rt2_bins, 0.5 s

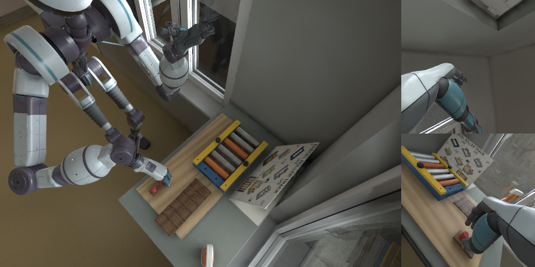R 681 -188 893, 0 0 -100, 97 23 0, 36, tips 21 29 153, 29 87 155, 5 86 155. L 585 126 1449, 18 -66 73, -78 -55 -30, 119, tips 21 14 152, 30 -130 154, 6 -130 154. Base. Camera 1028 -362 1937, -29 39 -87, 78 62 2

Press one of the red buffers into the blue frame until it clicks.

0 129 126 99 128 128 128 177 128 128 128 128 128 128 128 128 128 128 128 128 128 128 128 0 128 128 128 128 128 128 128 128 128 128 128 128
